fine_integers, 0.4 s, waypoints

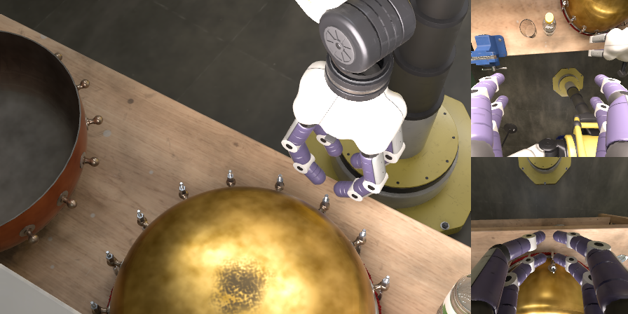R 608 87 91, 1 0 -100, -7 100 0, 16, tips 30 -21 234, 29 21 234, -29 21 234, -29 -21 234. L 492 354 399, 0 0 -100, 0 -100 0, 202, tips 29 117 235, 29 -117 235, -29 -117 235, -29 117 235. Camera 1131 300 1101, -38 -31 -87, -58 81 -3
60759,8726,9095,-1133,31292,11,1619,2953,-2098,23447,2948,2080,23423,-2948,2146,23431,-2948,-2056,23442,49160,35415,39898,31395,16,-6,20170,2948,11680,23456,2948,-11667,23460,-2948,-11670,23458,-2948,11680,23453

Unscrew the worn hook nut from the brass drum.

60967,3581,9103,-1961,31408,1,1612,2953,-2110,23446,2948,2090,23417,-2948,2046,23431,-2948,-2044,23448,49141,35358,39953,31420,20,-5,20170,2948,11679,23456,2948,-11667,23460,-2948,-11670,23458,-2948,11680,23453
